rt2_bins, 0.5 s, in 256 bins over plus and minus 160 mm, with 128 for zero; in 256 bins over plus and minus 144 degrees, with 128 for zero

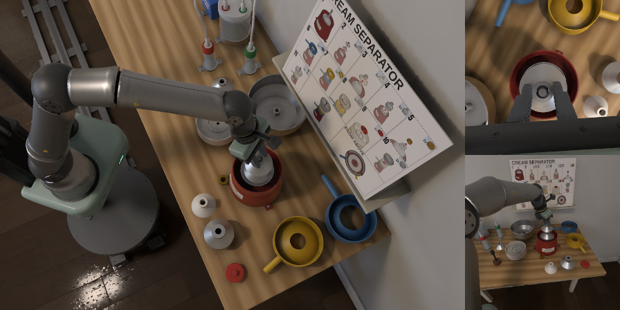R 604 167 998, 33 -8 -94, -23 -97 0, 28. Base. Camera 647 -172 1934, -11 33 -94, 95 31 -1

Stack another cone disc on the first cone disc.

0 128 128 90 128 128 128 255 128 128 128
